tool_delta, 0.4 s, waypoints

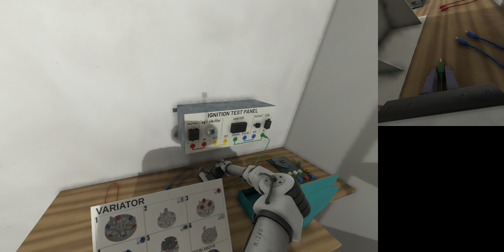R 20 615 462, -74 57 -34, -42 0 91, 20. Base. Camera 630, 0 41 91, 100 0 0

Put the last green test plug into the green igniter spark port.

R498500509500500500501 B500500500
